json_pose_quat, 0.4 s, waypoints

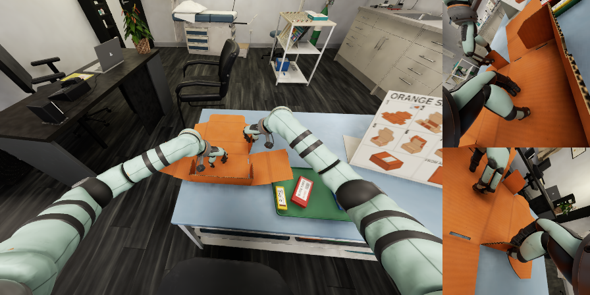R 631 -82 54, 18 -10 -98, 47 88 0, 1, tips 12 30 104, 18 40 103, 4 48 106. L 523 54 15, 0 0 -100, -57 82 0, 36, tips 13 -15 104, 18 -64 105, 4 -64 105. Base. Head 4 40. Camera 165 7 542, 65 6 -76, 8 -100 -1
{"right": {"position": [0.631, -0.082, 0.054], "rotation": [0.102, 0.242, 0.965, -0.028], "gripper": 0.001, "thumb": [0.012, 0.030, 0.104], "index": [0.018, 0.040, 0.103], "middle": [0.004, 0.048, 0.106]}, "left": {"position": [0.523, 0.054, 0.015], "rotation": [0.002, -0.299, 0.954, -0.002], "gripper": 0.036, "thumb": [0.013, -0.015, 0.104], "index": [0.018, -0.064, 0.105], "middle": [0.004, -0.064, 0.105]}, "base": [0.000, 0.000, 0.000], "head": [0.078, 0.691]}

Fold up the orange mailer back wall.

{"right": {"position": [0.614, -0.079, 0.064], "rotation": [0.104, 0.205, 0.973, -0.024], "gripper": 0.000, "thumb": [0.014, 0.042, 0.100], "index": [0.017, 0.036, 0.101], "middle": [0.004, 0.040, 0.102]}, "left": {"position": [0.523, 0.055, 0.004], "rotation": [0.001, -0.299, 0.954, 0.001], "gripper": 0.035, "thumb": [0.013, -0.016, 0.105], "index": [0.019, -0.064, 0.105]}, "head": [0.077, 0.691]}
